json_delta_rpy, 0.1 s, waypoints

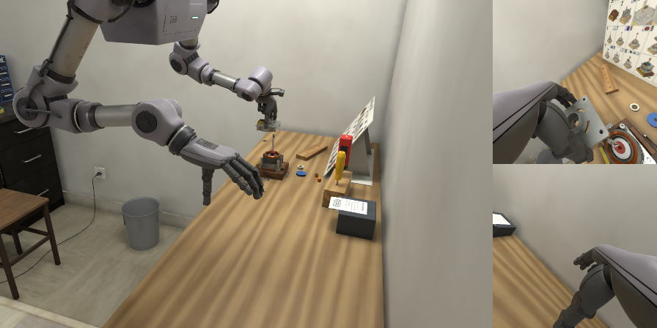R 322 -291 287, 35 -8 -93, 93 13 34, 96, tips 15 -12 123, 26 105 124, 5 106 125, -16 106 122, -40 102 103. L 208 475 205, 1 0 -100, -1 -100 0, 82, tips 15 1 124, 25 -96 125, 5 -97 125, -12 -43 55, -28 -40 51. Base. Camera 544 -918 658, -27 87 -41, 95 31 3

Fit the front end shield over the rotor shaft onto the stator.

{"right": {"position": {"x": 0.1, "y": 0.0, "z": 0.0}, "rotation": {"roll": 0.4, "pitch": -0.2, "yaw": 0.0}}, "left": {"position": {"x": 2.3, "y": -2.7, "z": 0.8}, "rotation": {"roll": -0.2, "pitch": 0.8, "yaw": -0.2}, "grip": 0.70, "thumb": {"thumb_x": 2.0, "thumb_y": -25.1, "thumb_z": -0.1}, "index": {"index_x": -1.0, "index_y": 12.3, "index_z": 1.1}, "middle": {"middle_x": 0.0, "middle_y": 11.6, "middle_z": -0.1}, "ring": {"ring_x": 0.2, "ring_y": 0.4, "ring_z": 0.4}, "little": {"little_x": 0.2, "little_y": -0.1, "little_z": 0.0}}, "base": {"forward": -0.1, "left": 0.2, "turn_left": 0.0}}
